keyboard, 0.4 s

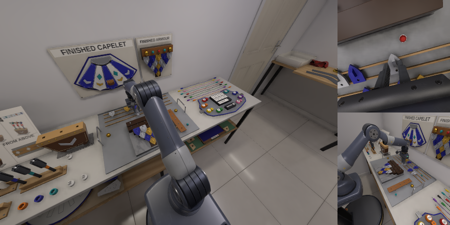R -246 618 616, 0 100 -1, -88 0 -48, 21. Base. Camera 675, 0 72 70, 100 0 0

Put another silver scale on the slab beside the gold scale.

> a1 f6
